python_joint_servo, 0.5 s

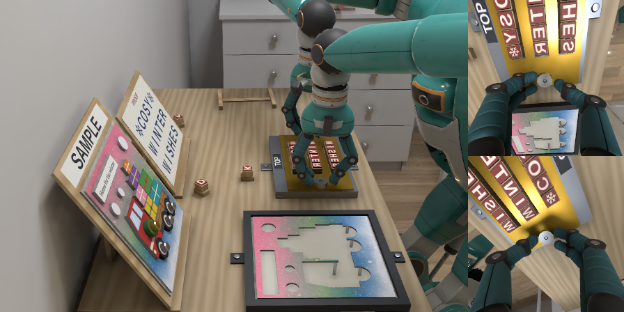R joints 116 47 -77 115 96 -86 134, 403 -25 892, 1 0 -100, 76 -64 0, 24, tips 0 -21 145, 12 20 146, -12 20 146. L joints 127 71 -99 120 -77 72 -128, 439 162 891, 1 -1 -100, -94 34 -1, 26, tips 0 21 145, 12 -21 147, -12 -22 147. Torso joints 398. Base. Camera 759 965 1408, -17 -86 -49, -98 20 -1
right.servo_j([2.018, 0.818, -1.350, 2.010, 1.677, -1.500, 2.332])
right.gripper.move(0.024)
right.move_thumb(0.000, -0.021, 0.145)
right.move_index(0.012, 0.020, 0.146)
right.move_middle(-0.012, 0.020, 0.146)
left.servo_j([2.225, 1.233, -1.736, 2.092, -1.352, 1.255, -2.230])
left.gripper.move(0.026)
left.move_thumb(0.000, 0.021, 0.145)
left.move_index(0.012, -0.021, 0.147)
left.move_middle(-0.012, -0.022, 0.147)
torso.move(0.398)
base.move(0.000, 0.000, 0.000)

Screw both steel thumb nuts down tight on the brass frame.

right.servo_j([1.977, 0.810, -1.304, 2.012, 1.655, -1.540, 1.210])
right.gripper.move(0.027)
right.move_thumb(0.000, -0.022, 0.146)
right.move_index(0.012, 0.022, 0.147)
right.move_middle(-0.012, 0.021, 0.146)
left.servo_j([2.282, 1.218, -1.810, 2.083, -1.327, 1.217, -1.111])
left.move_thumb(0.000, 0.022, 0.145)
left.move_index(0.012, -0.022, 0.147)
left.move_middle(-0.012, -0.021, 0.147)
